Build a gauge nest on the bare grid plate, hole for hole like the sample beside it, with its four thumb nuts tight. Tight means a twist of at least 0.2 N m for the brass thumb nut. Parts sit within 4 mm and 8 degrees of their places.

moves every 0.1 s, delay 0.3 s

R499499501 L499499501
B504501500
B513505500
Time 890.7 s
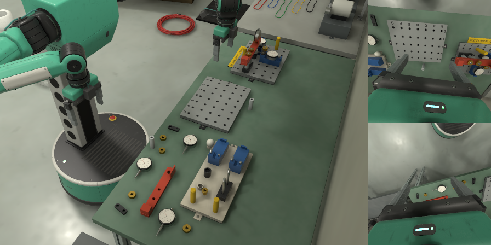C545 R420704462500600500554500584110e330662442 L539704551500600500554500584110e523659643

B525510500
B536515500
B545518500
R502499502 B548519500
B548518500
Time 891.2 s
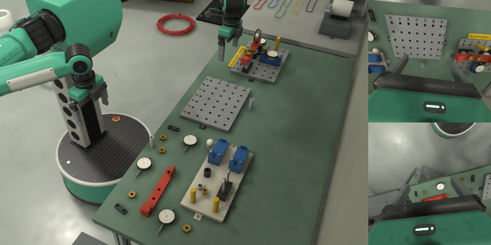C545 R427703460500600500553500584110e336662441 L546704549500600500554500584110e529660641

B543517500
B536514500
B525510500
L498498502 B512505501
hold
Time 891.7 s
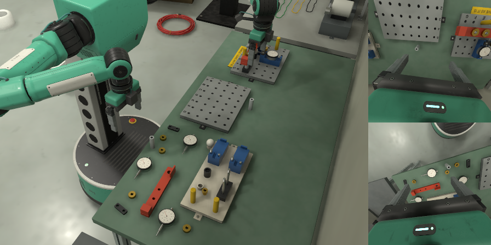C545 R455704455499600500553500585110e362662436 L574705544499600501554500584110e556659636

hold
hold
hold
hold
hold
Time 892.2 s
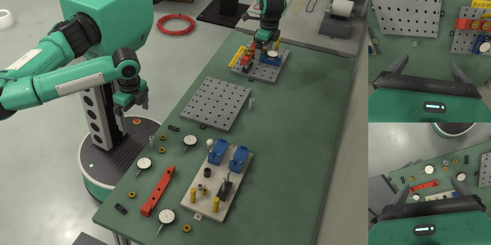C545 R459703455500600500553500585110e369662435 L578704544500600500554500584110e563659635

hold
hold
hold
R506502499500502500460 L502499509
R513506498500504500460 L504497518
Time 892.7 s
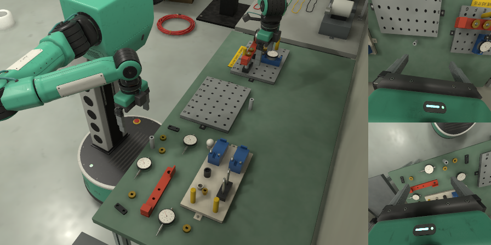C545 R460703455500600500553500585110e370662434 L578704544500600500554500584110e563659635

R522511496500507500460 L507495531
R529516494500510500463 L509494541
R536519492500512500500 L511494548
R540522490499513500500 L512493552e493500541
R542523489499513499500 L512493554e490498543
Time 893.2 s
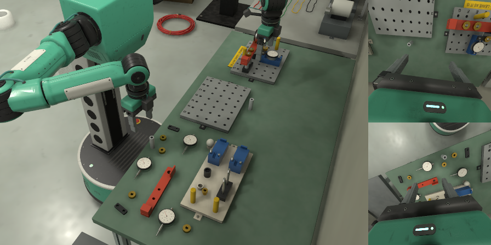C545 R467708452499600501560500580054e375661433 L581703553500600500554500584110e562660642

R541523490500513499500 L511493553
R541523489500514499500e540501500 L511492553
R541523489499514499500e542501502 L512492553
R541523489499513499500e544504504 L512493553
R541523489500513499500 L511493552
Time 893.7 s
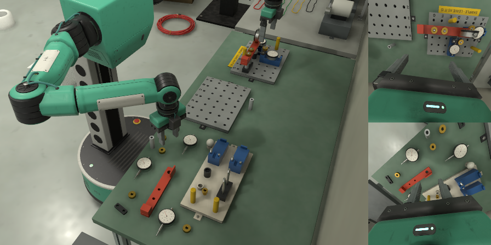C545 R489721446499600501578500563045e395661431 L588700581500600500554500584110e558661666

R539523489500513499500 L511493551
R536522490499512499500 L511493548
R528520493499509499500 L508494541
R520518495500507499500 L506494533
R511514496 L504495523
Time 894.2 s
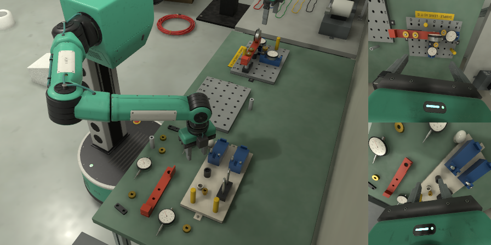C545 R511734440499600500591501541045e417664433 L595696610500600500554500584110e549663686

R505510497500502499500 L502497515e496498505
R501505499
L499498502
R499499500 L499499500
hold
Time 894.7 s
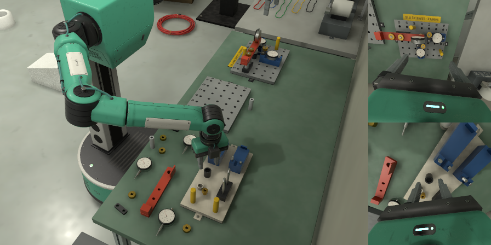C545 R520742437500600500595500533045e428669435 L599695624500600500554500584110e544665695

hold
hold
R498498500 L498498500
L497497500
hold
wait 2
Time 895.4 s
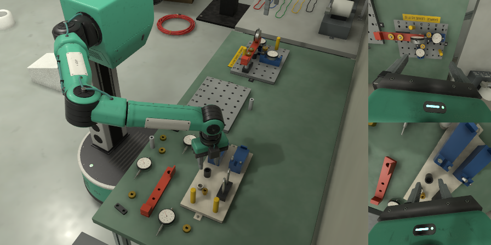C545 R520742437500600500595500533045e428669435 L599694624500600500554500584110e544664695

R498504499
R498510498499500500500
R498514498
R498516499
R498516500
R499515500
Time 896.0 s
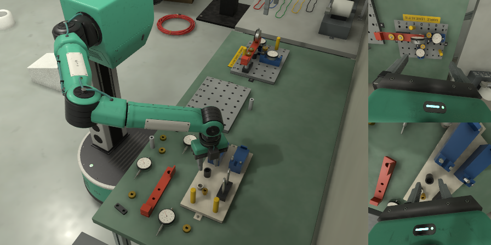C545 R519744437500600500595500533045e428670435 L599694624500600500554500584110e544664695

R500510500500500500500
R499506501
R499503501
hold
hold
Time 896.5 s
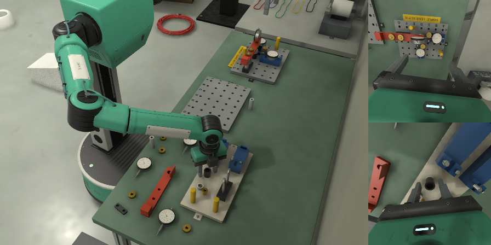C545 R519753437500600499595501533045e429674435 L599694624500600500554500584110e544664695

R499499500500500500469
hold
hold
hold
hold
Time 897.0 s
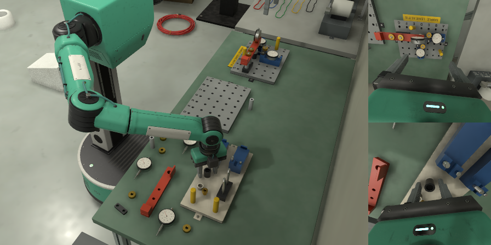C545 R519754437499600499595501533042e429674436 L599694624500600500554500584110e544664695

hold
R498493500
R498486500
R499479501e502488501
R499473502
R500463508 L499499500
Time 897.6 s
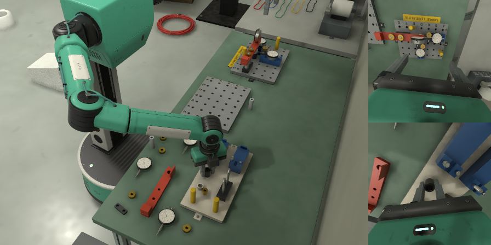C545 R519752437499600499595501533025e429674435 L599694624499600500554500584110e543664695

R500456516
R500459528
R500466539
R501478547
R502488552
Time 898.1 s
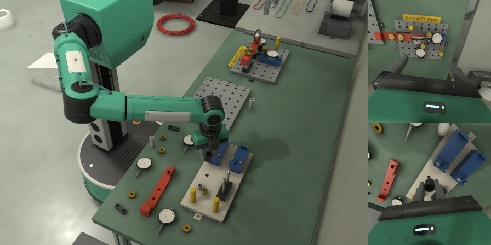C545 R520734442500600499595500533025e427665436 L599694624500600500554500584110e544665695

R502497554e519493508
R502502554
R502507553
R501511553
R502512552
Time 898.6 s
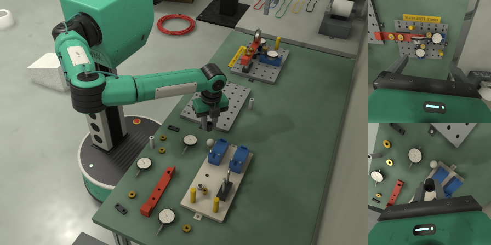C545 R522726469500600499595501532025e433659438 L599694624499600500554500584110e544664695

R502514552
R501514552e530504518
R501514552e532505521
R501514552e532505523
R502514552
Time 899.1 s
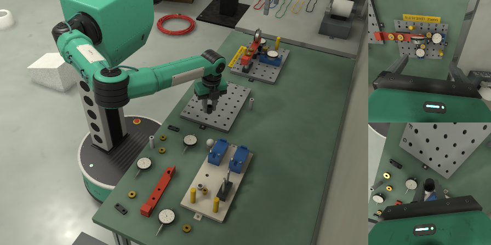C545 R524733499499600499595501532025e447661445 L599694624499600500554500584110e544664695

R502513551
R501513548
R501514539
R500514530
R499512519
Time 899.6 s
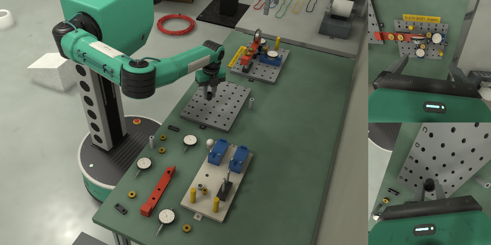C545 R526741527500600499595501533025e465663458 L599694624499600500554500584110e544664695

R499510509
R499505502
hold
hold
hold
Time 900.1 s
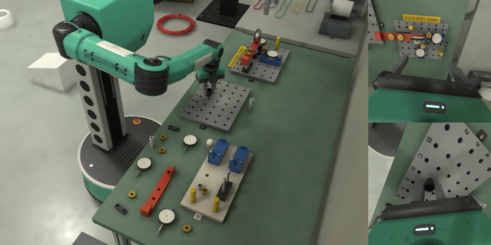C545 R526749539500600499595500533025e473668467 L599694624500600500554500584110e544664695

R499500500
R500502500
R500503500
R499503500
R499503500
R499504500
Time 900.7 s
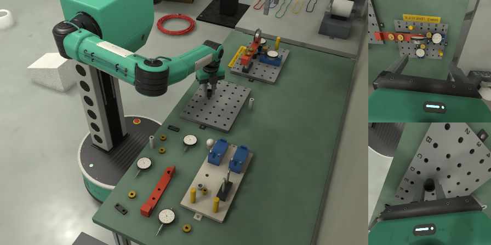C545 R527749539500600499595500533025e474669467 L599694624500600500554500584110e544664695

R499504500
R498504500
R498503500
R498503500
R498502500
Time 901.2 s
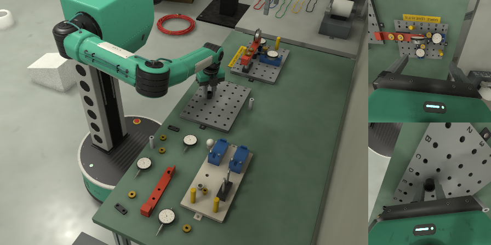C545 R527752539500600499595500533025e474671467 L599694624500600500554500584110e544664695

hold
hold
R499499500
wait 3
R499499500500500500511
R498500500
hold
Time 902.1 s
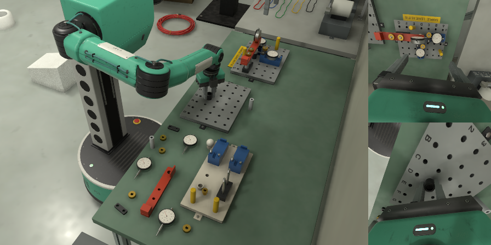C545 R527753539500600499595500533025e474671467 L599694624500600500554500584110e544664695

hold
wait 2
R499492500
R499483499
R499474495500499500500
R498470489500498500514
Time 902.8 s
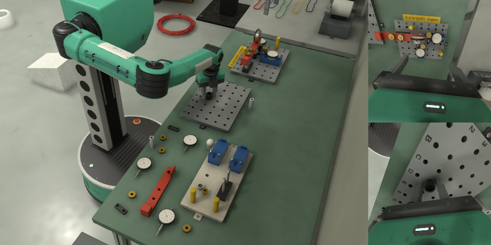C545 R527754540500600499594501533036e474672467 L599694624500600500554500584110e544664695

R497474474500497500500
R498482460500496500500
R497491451500495500500
R497496448500494500500
R497499448500494500500
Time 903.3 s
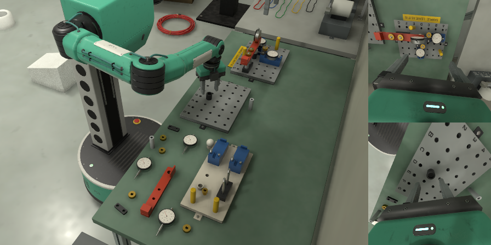C545 R526741534500600499594500535050e470665463 L599694624499600500554500584110e544664695

R497500449500494500500e473499479
R497501448500494500500
R498500448500494500500
R497500450500494500500
R497501453499495500500
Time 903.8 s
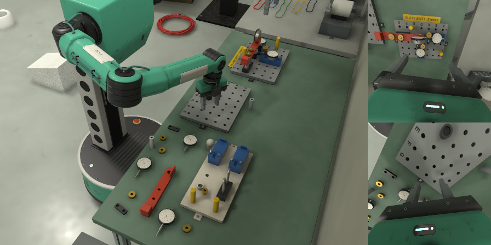C545 R525739506500600500589500545050e454664449 L599694624500600500554500584110e544664695

R498503460499496500500
R498505470500497500500
R498507481500498500500
R498508490
R499505496
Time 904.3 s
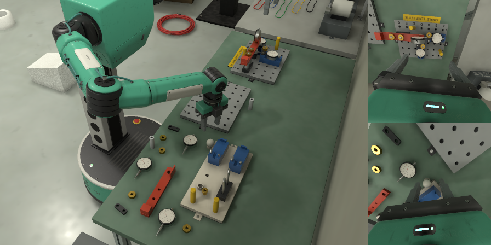C545 R524740480499600500584501554050e441666441 L599694624500600500554500584110e544664695

hold
hold
hold
R499505500500499499500
R499511499
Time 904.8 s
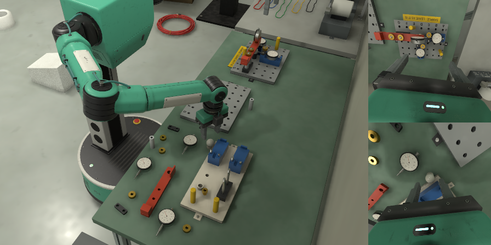C545 R524743474499600500583501556050e439668440 L599694624500600500554500584110e544664695

R499515499
R500517499e505507502
R499518499e504505502
R499515500e504506502
R499510500e503509501
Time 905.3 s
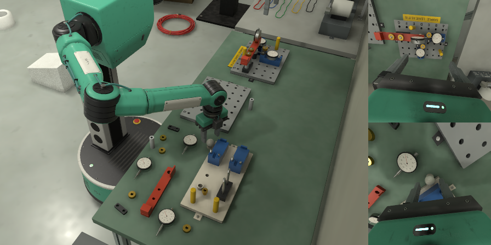C545 R524749474500600500582500557050e440670440 L599694624500600500554500584110e544664695

R499505500e502506501
R498504499e502503501
hold
hold
R499499500500500500468
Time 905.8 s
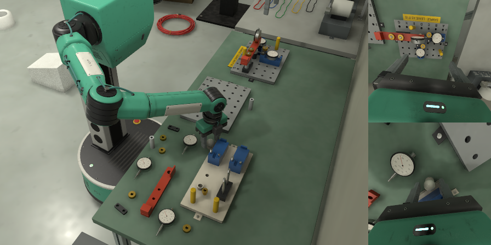C545 R524755474500600500582500557050e441673441 L599694624500600500554500584110e544664695

hold
hold
hold
hold
hold
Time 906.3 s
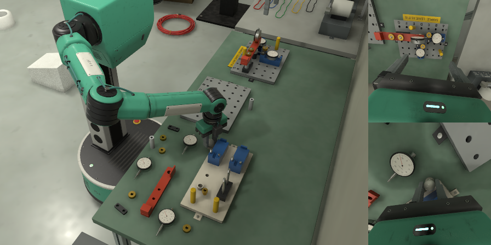C545 R524755474500600500582500557028e441673441 L599694624499600500554500584110e544664695

R499493500
R499487501
R499483505
R499482511
R499483525
R499486539
R500490548
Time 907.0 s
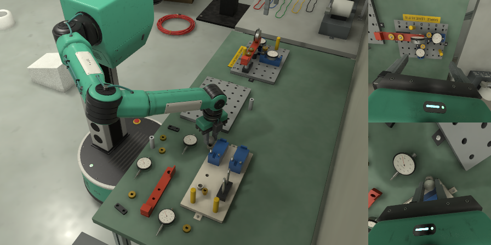C545 R524751475500600500582500557028e441671441 L599694624500600500554500584110e544664695

R501493551
R500495552e527495518
R500494552
R500494552
R500495551
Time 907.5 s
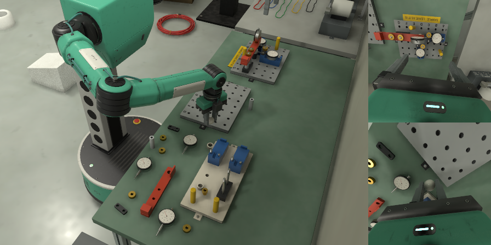C545 R525745496500600499582500557028e449668446 L599694624500600500554500584110e544664695

R500495550
R500495547
R500498540
R499502531
R499505519
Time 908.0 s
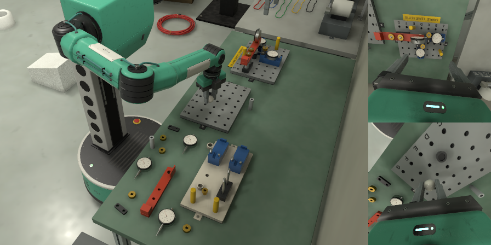C545 R526742525500600499582500557028e465666458 L599694624499600500554500584110e544664695

R499506509
R499504503
hold
hold
R498499500
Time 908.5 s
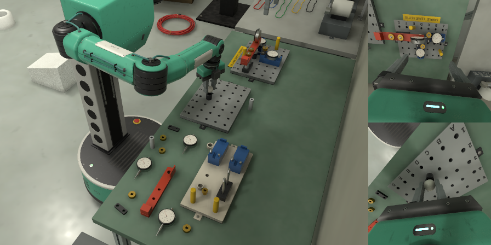C545 R527744539500600500583500556028e473668466 L599694624500600500554500584110e544664695

hold
R499501500
R499503499
R498504499
R498504499
R499504500
R499503500
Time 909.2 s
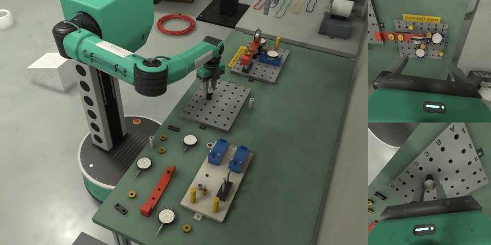C545 R527745540500600500582500557028e473669466 L599694624500600500554500584110e544664695

R499501500
hold
hold
R499499500
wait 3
R499500500500500500510
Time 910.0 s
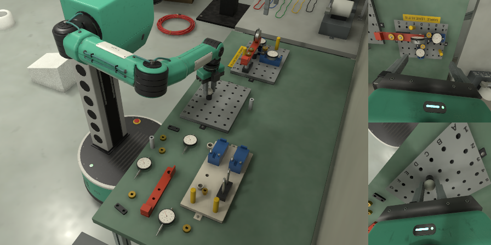C545 R527747540500600500582500557028e473670466 L599694624500600500554500584110e544664695

hold
R499501499
hold
hold
hold
R498491500
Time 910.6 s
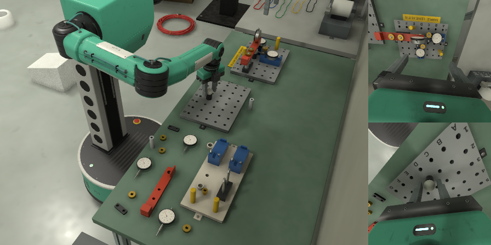C545 R527747540500600500582500557038e473670467 L599694624499600500554500584110e544664695

R498482500
R499474496500502500500
R499470491500504500522
R500473477500508500500
R500481464500513500500
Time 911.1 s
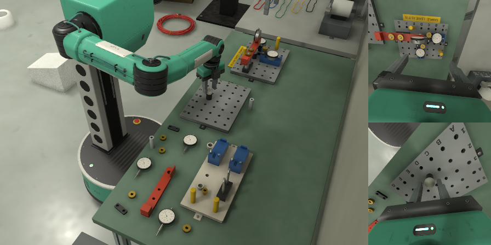C545 R527742539500600500583500556038e473668466 L599694624500600500554500584110e544664695

R502490455500517500500
R502497453500518500500
R501500453500518500500
R501501453500517500500
R502501453500517500500e481500485
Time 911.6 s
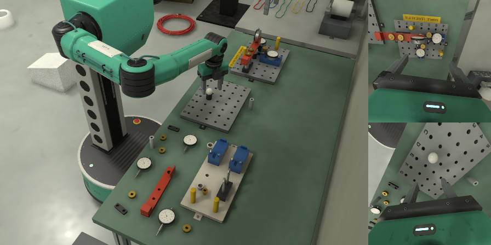C545 R528732522500600500593500536060e464662458 L599694624500600500554500584110e544664695

R502501453499518500500e482499487
R501501453499518500500e483502488
R501501453500517500500e484503489
R502501452500518500500
R502501453499518499500
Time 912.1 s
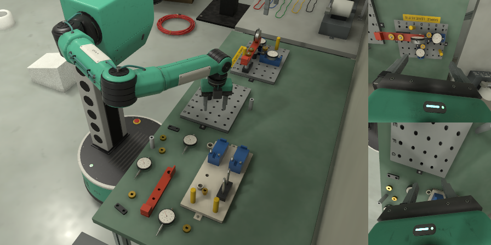C545 R529733496499600500600501503060e452662448 L599694624500600500554500584110e544664695

R501501455499517500500
R501501457500516500500
R501504463500513500500
R501506472500510499500
R500508482499507499500
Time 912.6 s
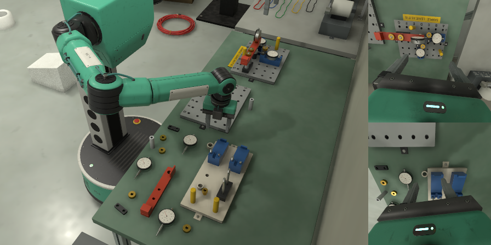C545 R530734470499600500595501470060e443664442 L599694624500600500554500584110e544664695

R499508491499504500500
R499504497
hold
hold
R499506500
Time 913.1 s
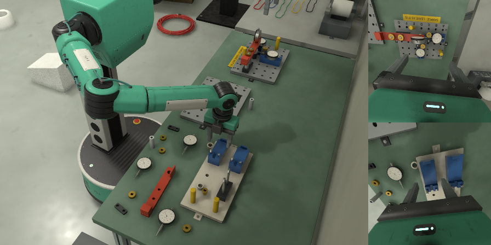C545 R530738459499600499590501456060e440667441 L599694624500600500554500584110e543664695

R499513500
R498521500
R499524500
R499523500
R499519500e503507502
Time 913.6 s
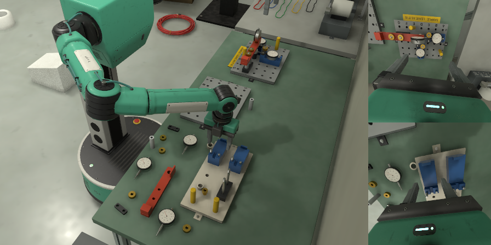C545 R531742459499600499590500456060e441668441 L599694624500600500554500584110e543664695

R498514500
R498508500
R498504500
hold
hold
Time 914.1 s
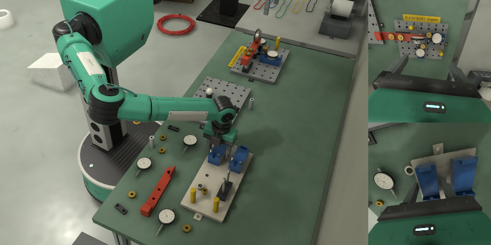C545 R531753459499600499590500456060e442673441 L599694624500600500554500584110e544664695

R499499500500499499472
hold
hold
hold
hold
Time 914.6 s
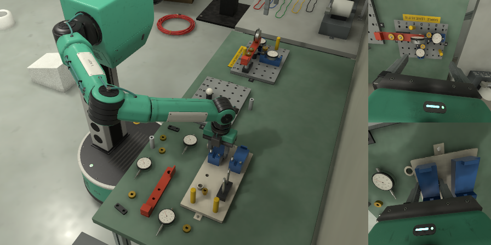C545 R530754459500600499590500457043e442674441 L599694624500600500554500584110e543664695

hold
R499493499
R499487500
R499481505
R499477512
R500478525
R500481539
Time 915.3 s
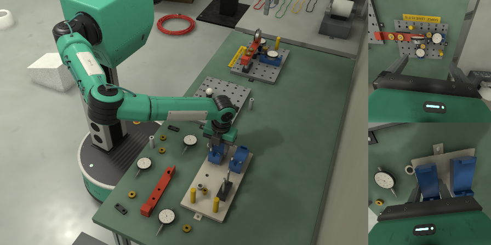C545 R531751460500600499590500457044e442673441 L599694624499600500554500584110e544664695

R500485547
R501487551
R501488552e523493515
R501488552e523492516
R501488551e524492518
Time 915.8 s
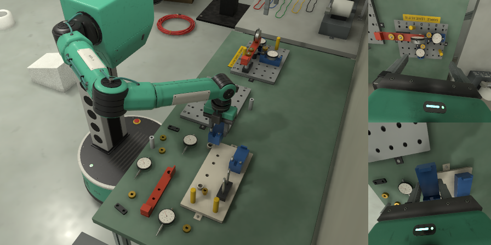C545 R531742478500600499590500457044e445668443 L599694624500600500554500584110e543664695

R501488551501501500500
R500488551
R500488551
R500488551
R501488552
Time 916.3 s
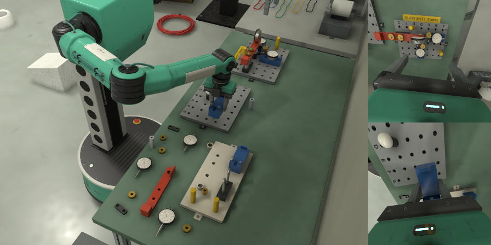C545 R533736507500600500590500456044e458663452 L599694624499600500554500584110e544664695

R501488552
R501489551
R500494550
R500502547e524500535
R500517537
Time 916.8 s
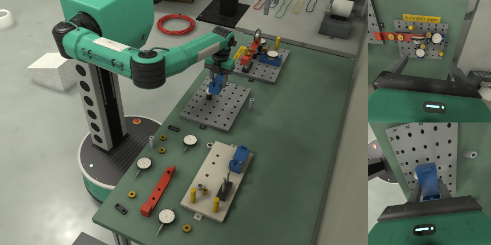C545 R535731536500600500590500456044e472661466 L599694624499600500554500584110e544664695

R500530525
R499534514
R499530506
R498520502500500500500
R498512500
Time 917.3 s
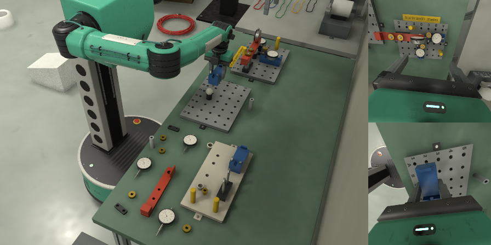C545 R536740557500600500590500456044e483663481 L599694624500600500554500584110e544664695

R498505500
R499500500
hold
hold
hold
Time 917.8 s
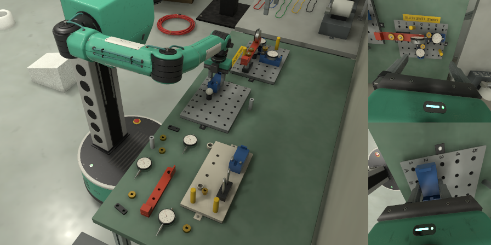C545 R536749558500600500590500456044e484670483 L599694624500600500554500584110e544664695

hold
R498497500499500500500
R498499500
R499501500
R499503499
R499503499
R498503500
R498502500
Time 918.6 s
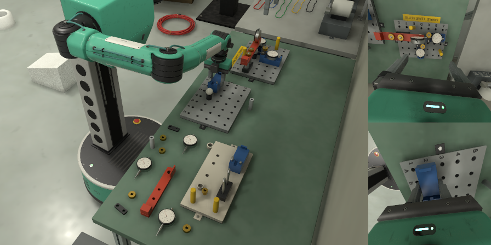C545 R536750558500600499590500456044e485670484 L599694624500600500554500584110e544664695

R498502500
R499502500
hold
hold
hold
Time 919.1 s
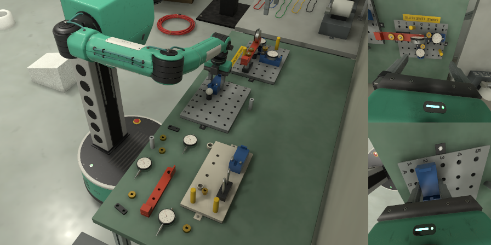C545 R536752558500600499590500456044e485671484 L599694624499600500554500584110e544664695

R498500500500500500510
hold
hold
hold
hold
